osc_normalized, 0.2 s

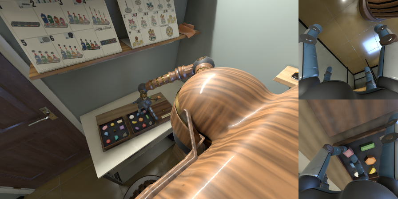R 536 -471 42, 0 0 -100, -7 100 0, 24, tips 0 -21 179, 139 0 164, 0 23 179, -142 0 161. L 89 612 265, 0 0 -100, 0 -100 0, 195, tips 0 110 179, 110 0 179, 0 -110 179, -110 0 179. Base. Head -47 47. Camera 90 -59 855, 46 -50 -73, -73 -68 0

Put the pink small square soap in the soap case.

[-0.002, -0.001, -0.003, 0.000, 0.000, 0.000, 0.79, 0.000, 0.000, 0.000, -0.010, 0.000, 0.010, 0.000, 0.000, 0.000, 0.000, 0.000, 0.000, 0.000, 0.000, 0.000, 0.000, 0.000, 0.000, -1.00, 0.000, 0.000, 0.000, 0.000, 0.000, 0.000, 0.000, 0.000, 0.000, 0.000, 0.000, 0.000, 0.000, 0.000, 0.000, 0.000, 0.000]
